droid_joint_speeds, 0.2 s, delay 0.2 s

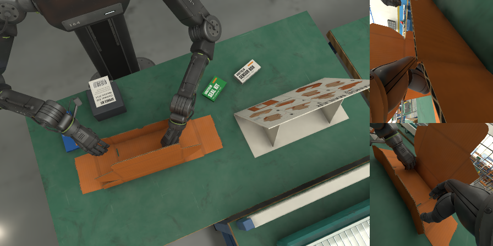R joints 15 46 -33 123 41 -60 27, 449 -138 903, 1 22 -97, 91 40 10, 46, tips 13 11 105, 18 70 105, 3 70 105, -11 72 102, -23 73 92. L joints 32 32 -53 90 41 -40 -42, 560 97 814, 52 13 -84, -25 97 0, 0, tips 13 -32 103, 17 -42 104, 4 -42 103, -10 -42 101, -23 -47 91. Torso joints 763. Base. Camera 801 36 1927, -28 12 -95, 38 93 0

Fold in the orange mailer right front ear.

[-0.34, -0.30, 0.09, -0.42, -0.42, 0.43, 0.29, 0.38, 0.000, 0.000, 0.000, 0.000, 0.000, 0.000, 0.000, 0.000, 0.000, 0.000, 0.000, 0.000, 0.000, 0.000, 0.000, 0.00, 0.00, 0.00, 0.00, 0.00, 0.00, 0.00, 1.00, 0.000, 0.000, 0.000, 0.000, 0.000, 0.000, 0.000, 0.000, 0.000, 0.000, 0.000, 0.000, 0.000, 0.000, 0.000, 0.000, 0.000, 0.000, 0.00]
